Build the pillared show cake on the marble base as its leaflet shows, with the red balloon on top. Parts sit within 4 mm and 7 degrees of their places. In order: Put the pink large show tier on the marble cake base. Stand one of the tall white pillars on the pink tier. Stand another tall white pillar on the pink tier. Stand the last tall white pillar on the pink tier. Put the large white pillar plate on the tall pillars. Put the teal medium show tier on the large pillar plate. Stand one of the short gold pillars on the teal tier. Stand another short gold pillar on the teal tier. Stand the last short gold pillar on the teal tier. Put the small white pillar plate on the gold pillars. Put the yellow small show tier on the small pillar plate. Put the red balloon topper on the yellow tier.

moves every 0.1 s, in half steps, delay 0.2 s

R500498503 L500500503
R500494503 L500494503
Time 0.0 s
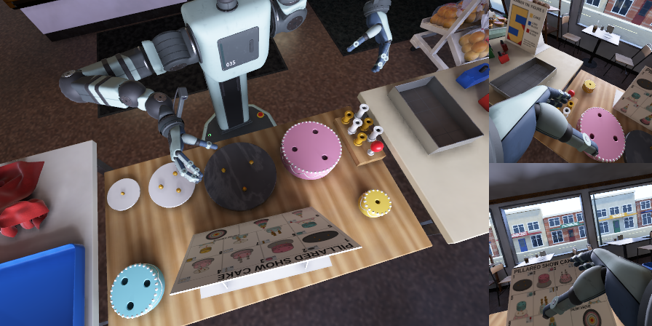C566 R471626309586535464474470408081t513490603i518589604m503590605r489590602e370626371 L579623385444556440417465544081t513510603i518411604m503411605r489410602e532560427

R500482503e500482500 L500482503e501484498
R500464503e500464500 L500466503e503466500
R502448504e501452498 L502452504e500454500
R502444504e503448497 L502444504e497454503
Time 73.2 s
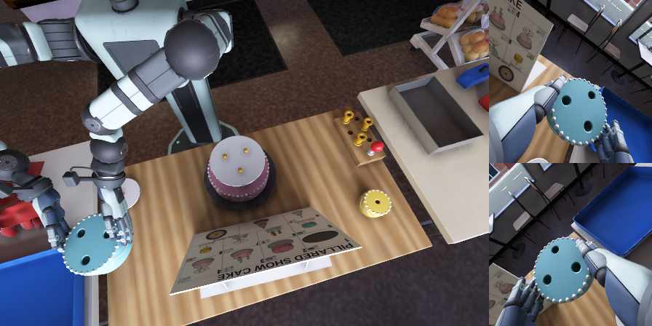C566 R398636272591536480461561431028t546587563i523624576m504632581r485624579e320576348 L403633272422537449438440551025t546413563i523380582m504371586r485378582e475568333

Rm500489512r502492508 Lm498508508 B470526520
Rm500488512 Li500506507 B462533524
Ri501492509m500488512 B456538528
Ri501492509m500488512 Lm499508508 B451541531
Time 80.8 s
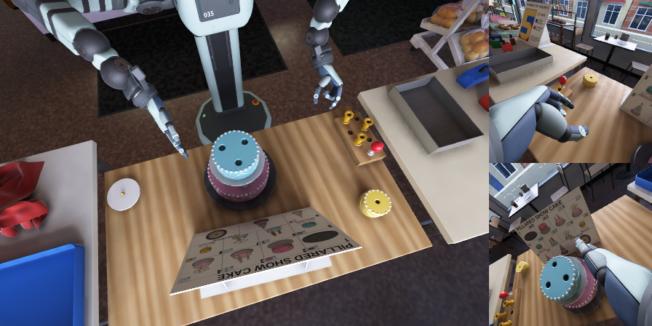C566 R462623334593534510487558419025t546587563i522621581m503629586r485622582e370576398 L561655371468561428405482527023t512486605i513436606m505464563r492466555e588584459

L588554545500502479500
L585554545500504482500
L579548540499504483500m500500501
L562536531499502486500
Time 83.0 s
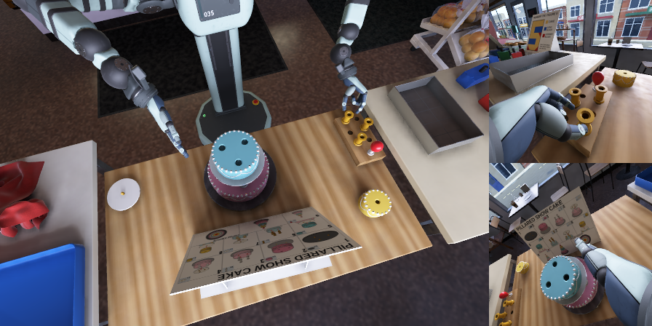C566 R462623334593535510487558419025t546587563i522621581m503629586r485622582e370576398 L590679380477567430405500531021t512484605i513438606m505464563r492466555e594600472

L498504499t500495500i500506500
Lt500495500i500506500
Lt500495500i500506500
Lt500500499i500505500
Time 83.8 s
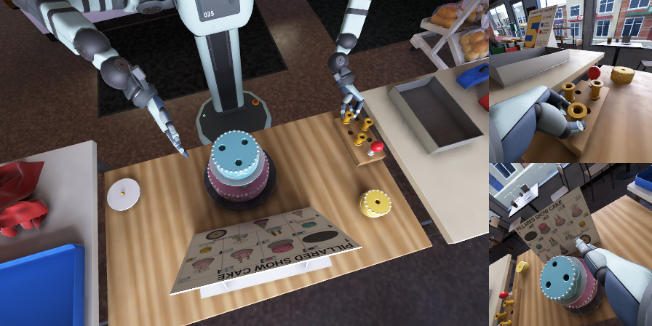C566 R462623334593534510487558419025t546587563i522621581m503629586r485622582e370576398 L589683377477567429405500531009t512478604i513448606m505464562r492466555e593601464

Lm500500497
Lm500500497r500500498
L499482502t502489497i502510497r500500498
L499456502t502490497i502509497m500500497r500500498
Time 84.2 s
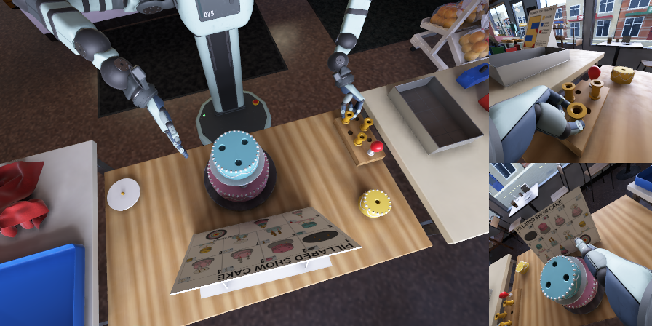C566 R462623334593535510487558419025t546587563i522621581m503629586r485622582e370576398 L589683377477567429405500531008t512477604i513449605m505464559r492466552e593601464

L491432498500502500500t501491498r500500498
L475422492i501508497m500500497r500500498e500482534
L453422479500506500500r500499498e498474512
L429434466500512500500t501492498i500507498m500499498
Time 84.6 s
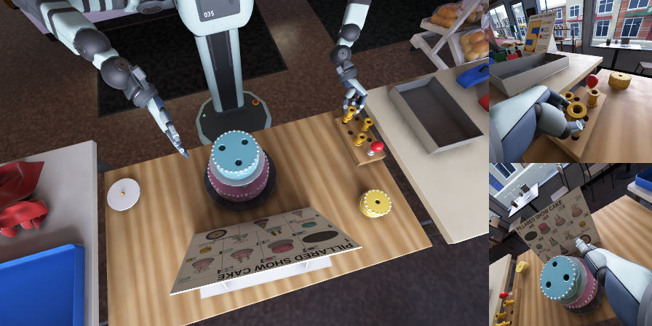C566 R462623334593534510487558419025t546587563i522621581m503629586r485622582e370576398 L587671376476567430405500532008t513477604i514448605m506464555r492466549e593597472

L412440455500518500500
L406444453501520498500r500499499
L408444454500520500500
L408444457500518500500
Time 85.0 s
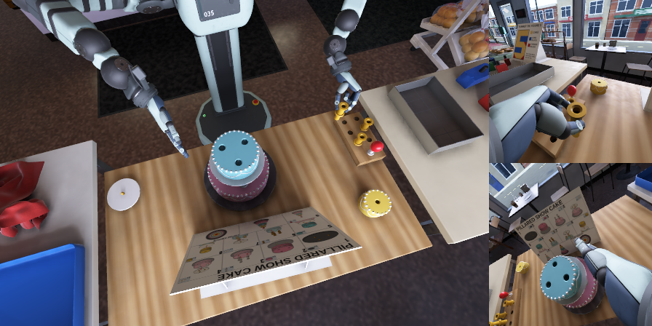C566 R462623334593535510487558419025t546587563i522621581m503629586r485622582e370576398 L570659368469567433409500542009t513476604i513448605m506463553r492465548e591588463

L408444457500518500500
L407444456500520500500
L407444456500520500500
L408444454500518500500
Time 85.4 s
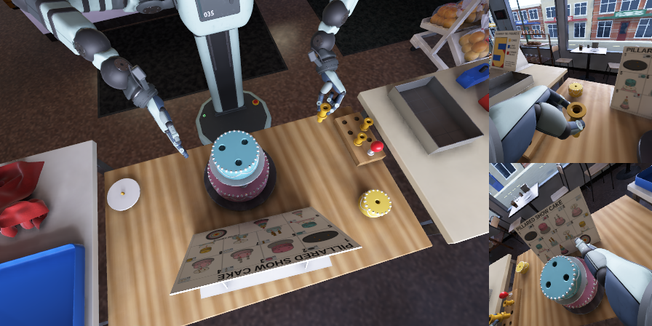C566 R462623334593534510487558419025t546587563i522621581m503629586r485622582e370576398 L551647359460567438416500554009t513476604i513448605m506463553r492464547e583577449

L408442454500518500500
L410444455500520500500e449468455
L410446455500520500500e449476458
L407450456499518502500m500500501r500500501
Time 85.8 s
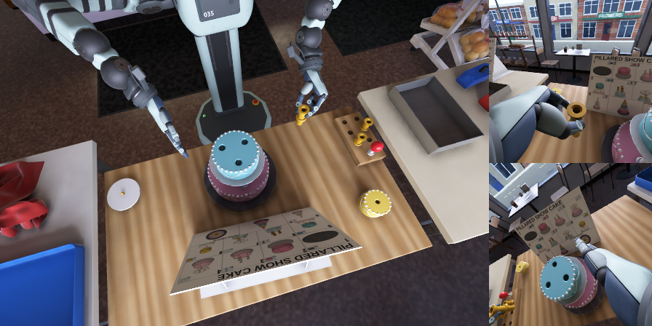C566 R462623334593534510487558419025t546587563i522621581m503629586r485622582e370576398 L531636349452567444424500565009t513476604i513448605m506463553r492464547e571568439

L404458453499518502500
L402470452500518500500
L402486452500518500500
L408502457500518500500
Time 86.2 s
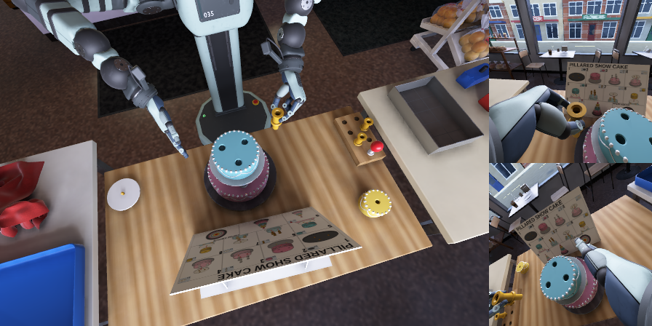C566 R462623334593534510487558419025t546587563i522621581m503629586r485622582e370576398 L513628341445567450432500574009t513476604i513448605m506463554r492464548e562564432

L429510466497514500500
L459508481497508500500
L482504493
L497500500500502500500
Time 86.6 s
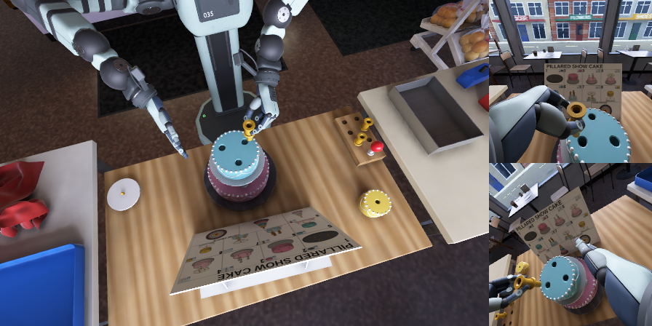C566 R462623334593534510487558419025t546587563i522621581m503629586r485622582e370576398 L495629332440567457441500581009t513476604i513448605m506463554r492464548e549566421

hold
hold
hold
hold
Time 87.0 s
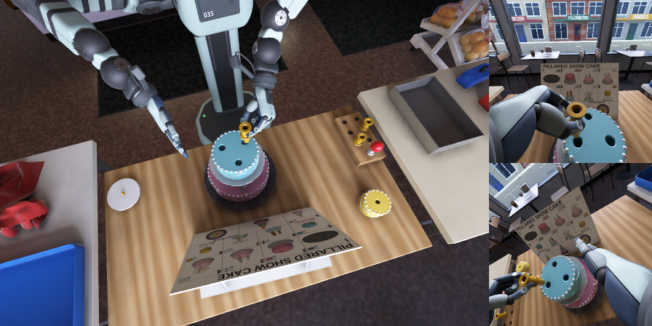C566 R462623334593534510487558419025t546587563i522621581m503629586r485622582e370576398 L494629331440567457442500582009t513476604i513448605m506463554r492464548e549566420

hold
L505500504
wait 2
L502498504
hold
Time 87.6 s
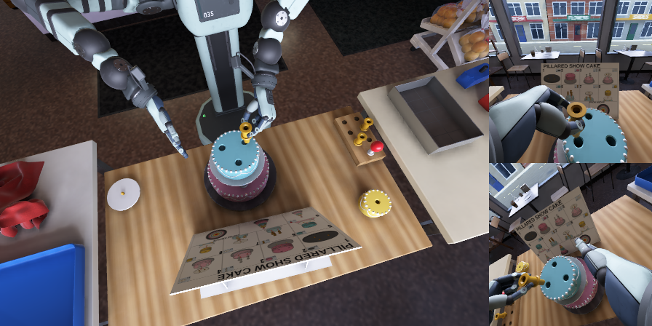C566 R462623334593534510487558419025t546587563i522621581m503629586r485622582e370576398 L494630332440567457442500581009t513476604i513448605m506463554r492464548e549566421

L499500504499500502500
L494514510493500502500
L487530515490500502500
L491544514493500502500
L496546507496500502500
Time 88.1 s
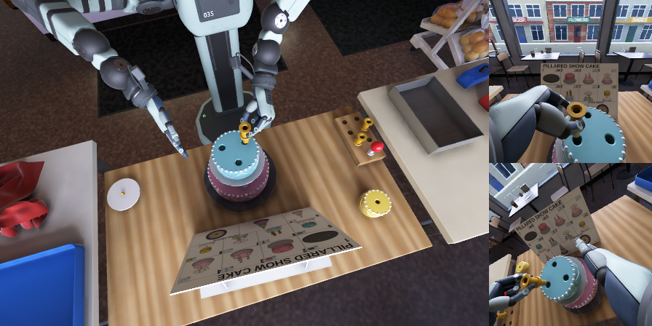C566 R462623334593534510487558419025t546587563i522621581m503629586r485622582e370576398 L493633333439565455442502581009t513476604i513448605m506463554r492464548e549568419

L500542503
L500530503
L502514504
L502504504
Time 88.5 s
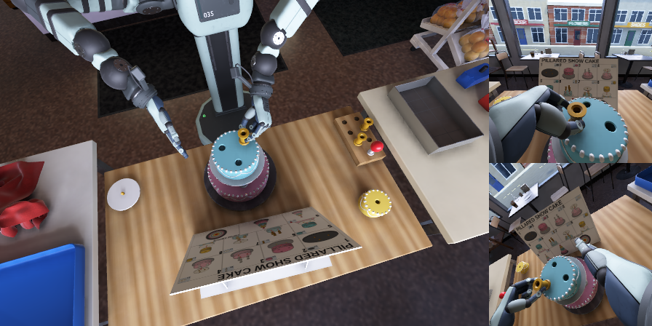C566 R462623334593534510487558419025t546587563i522621581m503629586r485622582e370576398 L492641333439564454442503581009t513476604i513448605m506463554r492464548e549572417

hold
hold
Lt500495499i501506499
Lt500498500i500502500
Lt500501500i500499500
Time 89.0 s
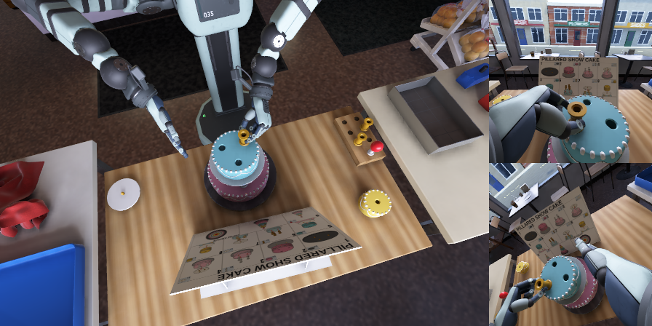C566 R462623334593534510487558419025t546587563i522621581m503629586r485622582e370576398 L492642334439564453442503581009t514477604i513447606m506463554r492464548e549573416

hold
Lt500501500
Lt500501500i500499500
Lt500503500i500497500
hold
Lt500501500i500497500m500500502r500501502
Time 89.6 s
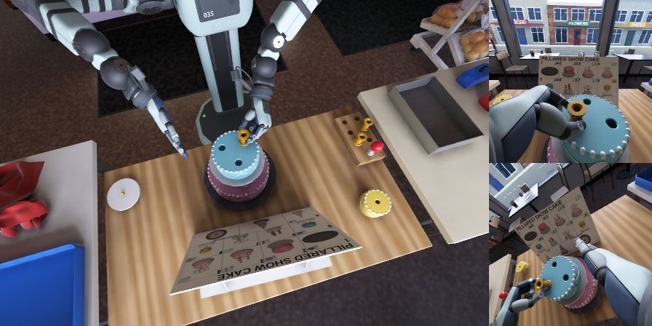C566 R462623334593534510487558419025t546587563i522621581m503629586r485622582e370576398 L492642334439564454442503581013t514479604i513445606m506463554r492464548e549573416

Lm500500505r500501504
L503498503t499500500i500498500m500500505r500501505
L512496510t499504500i500496500m500500503r500501504
L522490521m500500502r500501503
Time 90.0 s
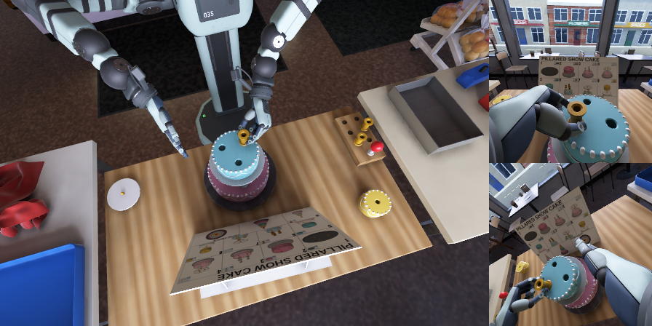C566 R462623334593534510487558419025t546587563i522621581m503629586r485622582e370576398 L492642334439564454442503581015t513480604i513442606m506463557r492465551e549573416

L528472526m500500502e529486524
L535456527500498500500t500501500m500501503r500500501e534478534
L554466529500492500500
L575492532500484500500
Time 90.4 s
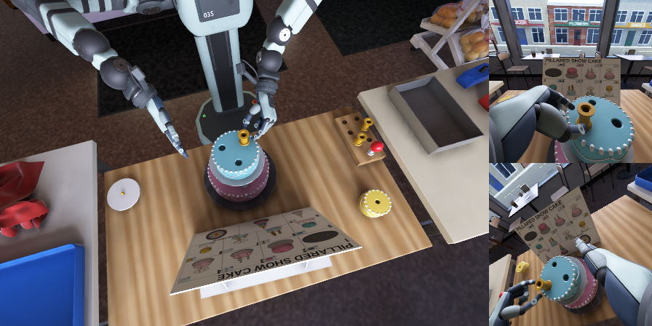C566 R462623334593534510487558419025t546587563i522621581m503629586r485622582e370576398 L497638337439564453442503581021t513484604i513438606m506463560r492466555e553571419

L591520532500474500500
L595536530502466501500
L593544529502460501500
L596546529500460500500
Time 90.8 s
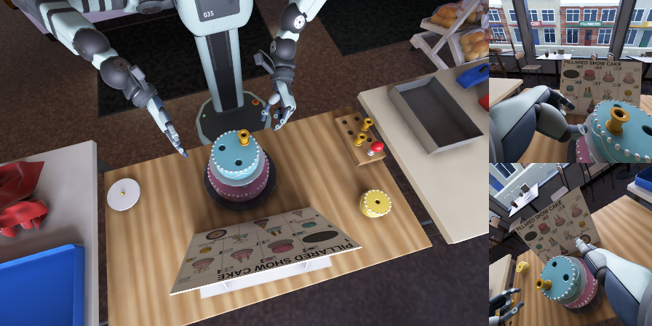C566 R462623334593534510487558419025t546587563i522621581m503629586r485622582e370576398 L513638343446564445431503572020t513484604i513438606m506464562r492466555e561569427

L596544529500460500500
L595542527500460500500
L593544529500460500500e511532491
L593544529500460500500
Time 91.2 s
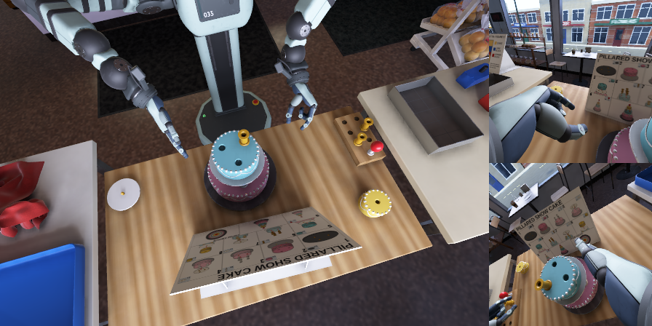C566 R462623334593534510487558419025t546587563i522621581m503629586r485622582e370576398 L536649348465564431411502546020t513484604i513438606m506464562r492466555e565573427

L595544527500460500500
L593542526500460500500
L593544526500460500500
L593544526500460500500
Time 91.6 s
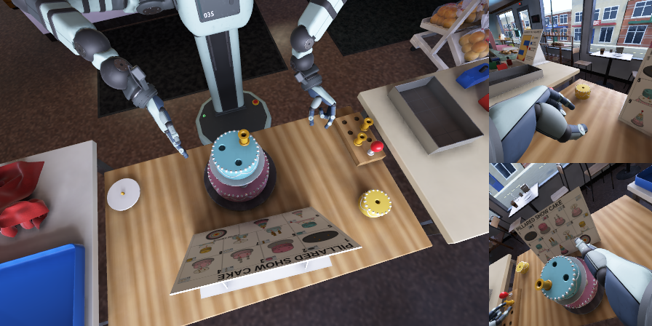C566 R462623334593534510487558419025t546587563i522621581m503629586r485622582e370576398 L557658353486564424402501520020t513484604i513438606m506464562r492466555e567580425

L595544527500460500500
L593542526502460501500
L592542527502460501500
L584538524500464500500
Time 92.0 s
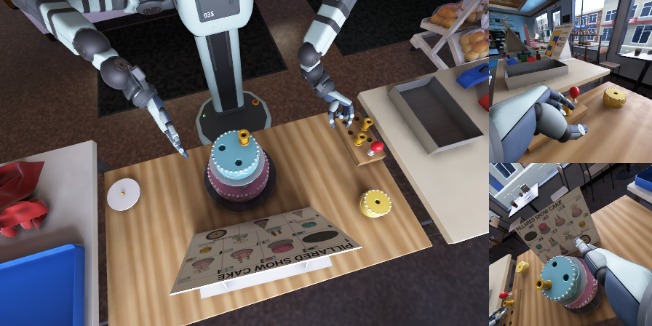C566 R462623334593534510487558419025t546587563i522621581m503629586r485622582e370576398 L574666357505564423400501495020t513484604i513438606m506464562r492466555e569586424

L563530519500474500500
R500498503 L537518512500484500500
L515506507
hold
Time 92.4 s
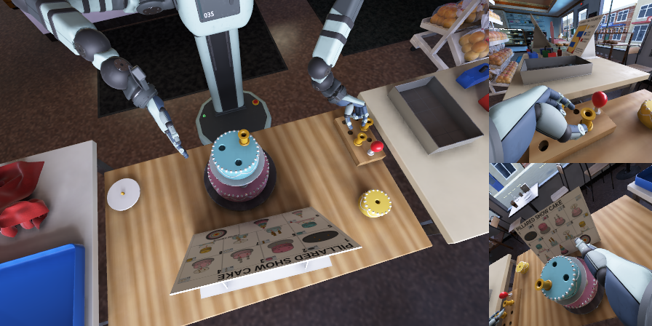C566 R462623334593534510487558419025t546587563i522621581m503629586r485622582e370576398 L590674361521564426404500473020t513484604i513438606m506464562r492466555e570593423

hold
L500498500
hold
hold
hold
